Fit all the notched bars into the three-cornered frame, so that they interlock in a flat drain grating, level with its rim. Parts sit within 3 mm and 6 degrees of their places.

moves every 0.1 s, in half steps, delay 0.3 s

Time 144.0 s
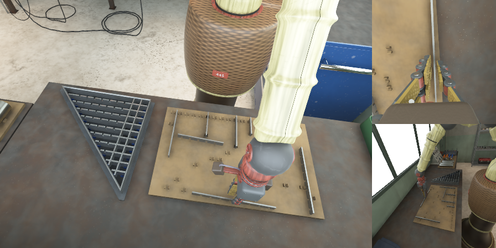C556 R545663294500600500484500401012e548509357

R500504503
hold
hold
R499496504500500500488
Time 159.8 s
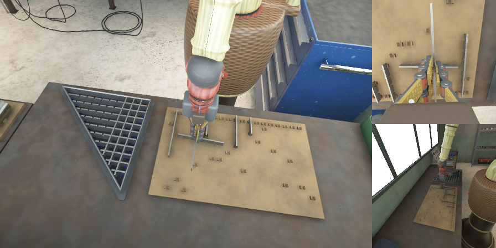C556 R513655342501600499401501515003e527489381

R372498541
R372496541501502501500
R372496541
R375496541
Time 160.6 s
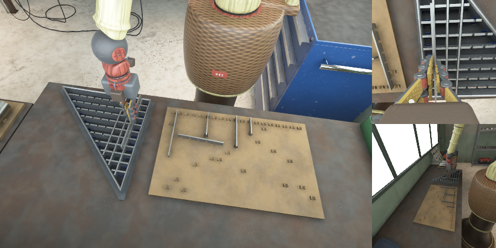C556 R458655360501600499401501516003e494494395

R470506510500500503500
R486508506
R494506503
hold
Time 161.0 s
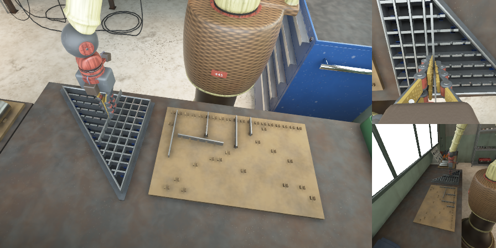C556 R441656365501600500401501516003e486497399

hold
hold
hold
hold
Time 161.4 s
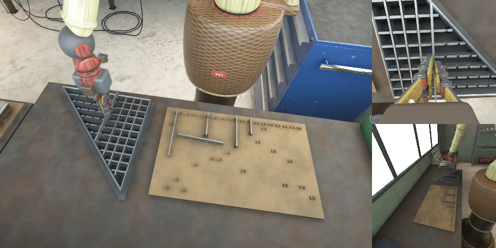C556 R438657366500600500401500516003e484499399

R507496501
hold
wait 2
R500502500
R500508500
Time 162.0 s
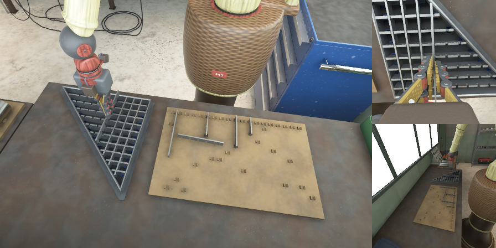C556 R439657366500600500401500516003e484499399

R500512500
R501510501
R503510503
R503508503
R504508501
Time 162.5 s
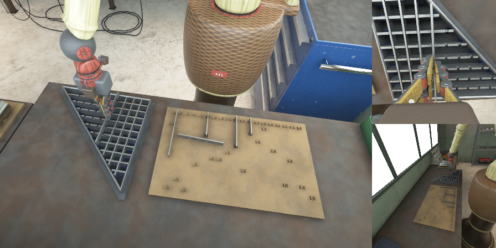C556 R439660365500600500401500516003e483501398

R503506500
hold
hold
hold
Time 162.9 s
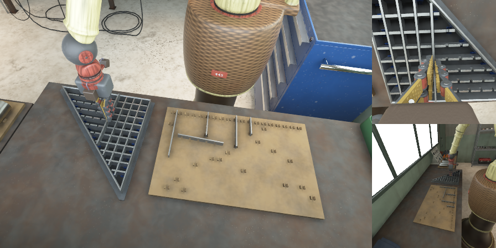C556 R439662366500600500401500516003e482503397

R501496501
R500496503500502500510
R501496501500502500506
R501496501
hold
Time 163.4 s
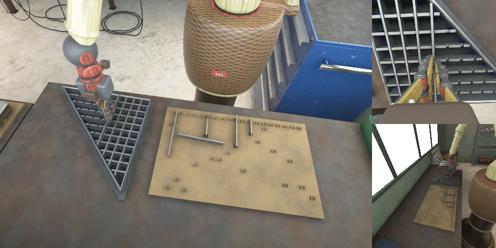C556 R439663365500600500401500516003e482504397

hold
hold
hold
hold
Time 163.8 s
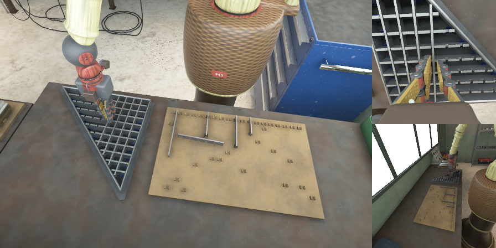C556 R438663365500600500401500517012e482504397

R508482500
R517470500
R535466496
R559472495
R585480492500498500500
R605486490
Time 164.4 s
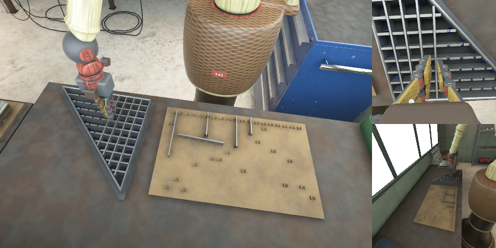C556 R441660365500600500401500517012e484501398

R617492488500496500500
R622494487
R623498488
R620500488500498497500
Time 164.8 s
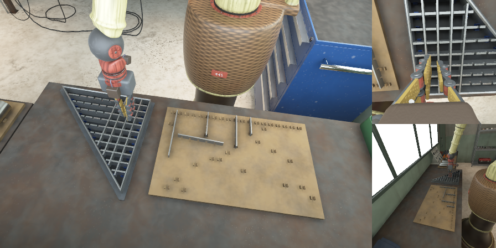C556 R460656363499600500401499516012e493494396

R606504491500496497500
R586506491
R564512494
R541514496
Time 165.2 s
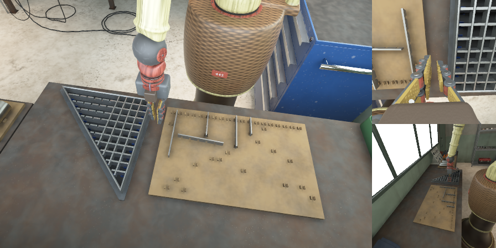C556 R486657360499600500401499514012e507490391

R521516499
R508516500
R503510503
hold
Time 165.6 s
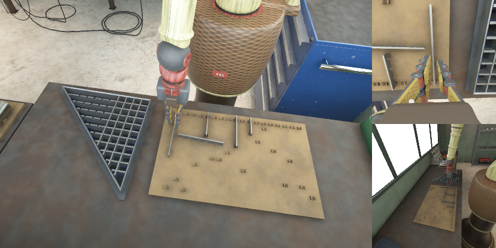C556 R498660359499600500401499513012e514491387

hold
hold
hold
hold
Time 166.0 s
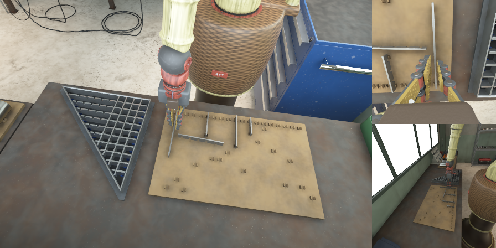C556 R499662359500600500401500513012e514493385

R499498501
hold
hold
hold
R499506501
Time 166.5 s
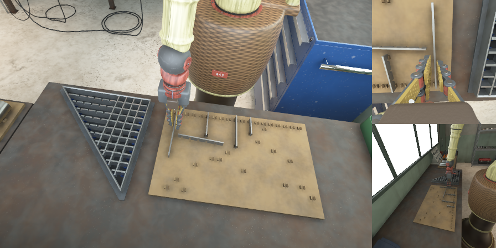C556 R498662359500600500401500513012e514493385

R499516501499500501500
R499518501
R499512499
R499506501
R500504503
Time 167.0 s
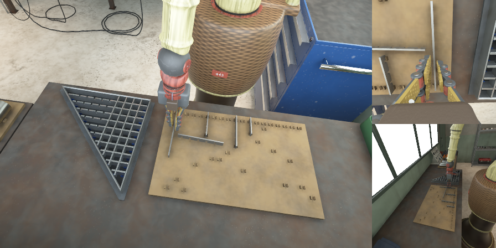C556 R498665359499600499401500513012e513494384

hold
hold
R501496501500500500488
hold
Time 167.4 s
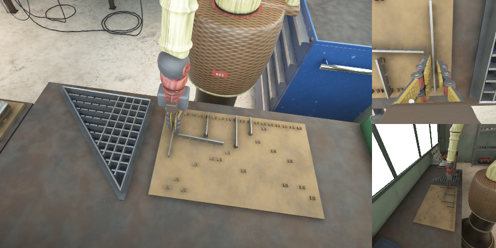C556 R498667359499600499401499513012e512497383

hold
hold
hold
hold
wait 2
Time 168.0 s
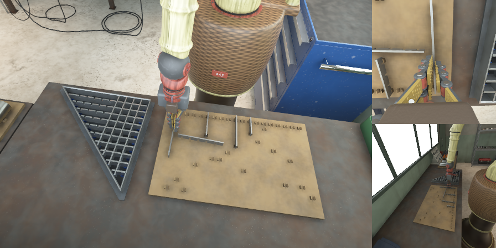C556 R498667359499600499401499513004e512497383

hold
hold
R501486501
R501474501
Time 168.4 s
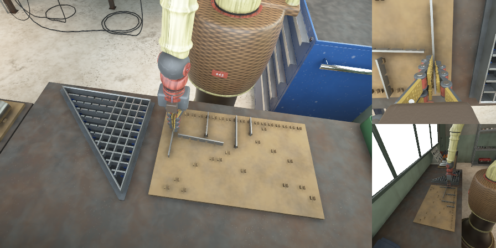C556 R498667359499600499401499513003e512497383

R501462501
R497460503
R484462504
R469468511
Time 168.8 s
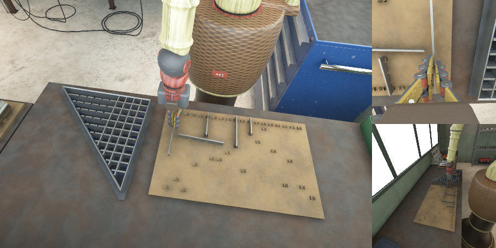C556 R498664359499600499401499513003e513495384

R445476515
R425484521
R405490526500502500500
R391494532
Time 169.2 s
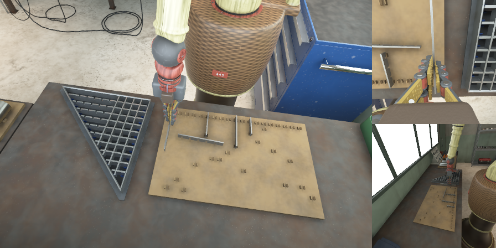C556 R493656360499600499401500513003e513489389

R384496533501502501500
R382496534501502501500
R382496531500502503500
R387496530500504503500
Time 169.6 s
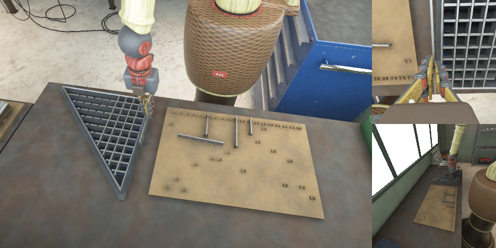C556 R472655366501600499401501514003e502489395

R404498527
R421500522
R442500518
R457500511
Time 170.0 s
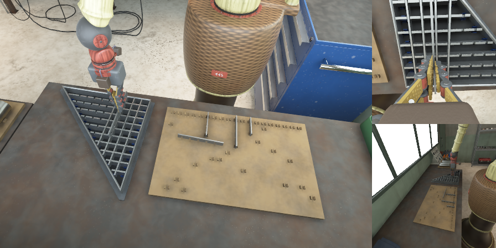C556 R446655372501600499401501516003e489493402

R476504507
R487508504
R497506503
hold
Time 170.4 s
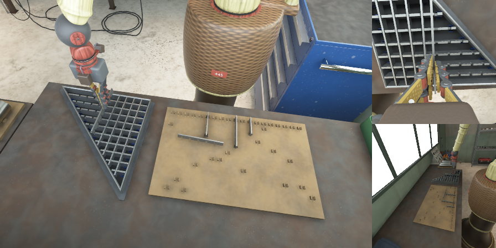C556 R434656375500600499401500516003e482497405

hold
hold
hold
hold
R504494501
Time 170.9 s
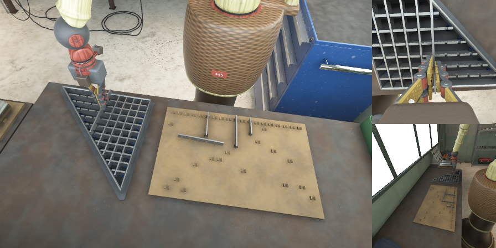C556 R433658375500600500401500516003e480499404

hold
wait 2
R500504500
R500512500
R501514501
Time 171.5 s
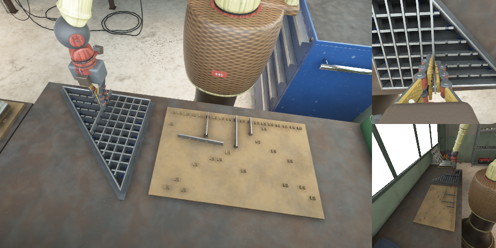C556 R433657375500600500401500516003e480499405

R501512501
R503508503
R503508503
R503508503
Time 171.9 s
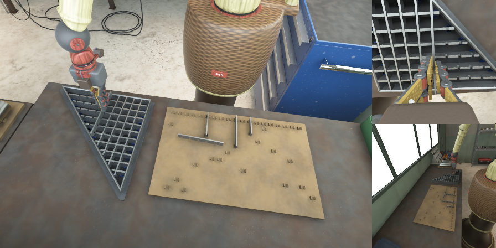C556 R433660375500600500401500516003e479501404

R503506500
R503502500
hold
hold
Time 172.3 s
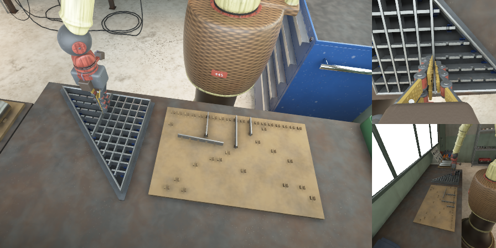C556 R433663375500600500401500516003e478503403

R501494501
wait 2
R501496501501500501510
R501496501501500501506
hold
